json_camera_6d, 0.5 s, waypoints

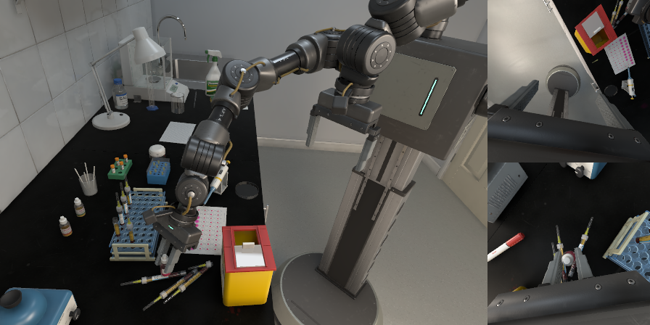R -193 247 733, -36 91 20, -76 -42 50, 24. L 192 -22 635, -9 83 55, -71 -44 55, 110. Camera 705, 9 -83 -55
{"right": {"position": [-0.193, 0.247, 0.733], "rotation": [-0.536, -0.025, -0.844, -0.763, -0.415, 0.496], "gripper": 0.024}, "left": {"position": [0.192, -0.022, 0.635], "rotation": [-0.697, 0.348, -0.627, -0.712, -0.441, 0.547], "gripper": 0.110}}

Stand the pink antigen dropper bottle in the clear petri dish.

{"right": {"position": [-0.144, 0.162, 0.810], "rotation": [-0.472, 0.029, -0.881, -0.824, -0.370, 0.430], "gripper": 0.021}, "left": {"position": [0.192, -0.023, 0.636], "rotation": [-0.696, 0.347, -0.628, -0.712, -0.440, 0.547], "gripper": 0.110}}
